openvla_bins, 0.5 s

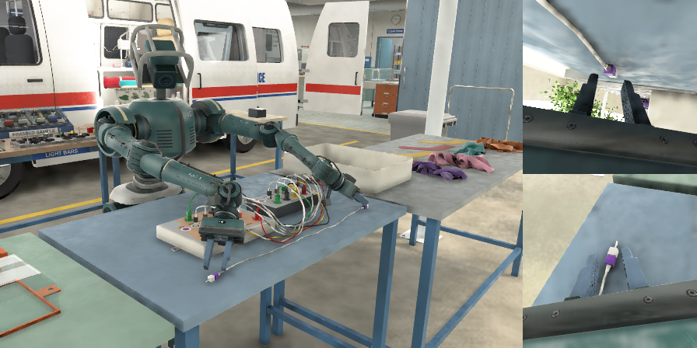R -111 220 1102, -13 78 -62, -99 -6 14, 33. L 358 95 1628, 73 52 44, -36 -26 90, 33. Base. Camera 523, 2 -97 -25

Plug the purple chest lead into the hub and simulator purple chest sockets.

127 144 123 128 128 128 76 136 141 135 129 128 127 76 128 128 128
